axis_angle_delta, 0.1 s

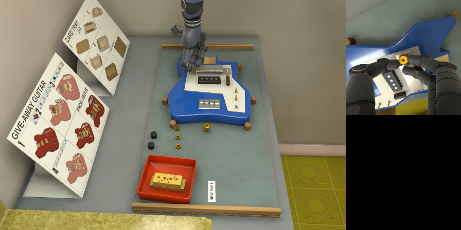R 874 -375 83, -1 1 -100, -15 -99 0, 10, tips 0 -19 158, 15 17 160, -15 8 159. Base. Camera 490 762 911, 29 -68 -67, -93 -35 -5

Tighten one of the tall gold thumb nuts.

position: 0.0 0.3 -0.1; rotation: -0.02 -0.01 -1.00 25.5; gripper: 0.0; thumb: 0.0 0.6 -0.3; index: 0.0 -0.7 -0.3; middle: 0.0 -0.2 -0.1
base: 0.0 0.0 0.0
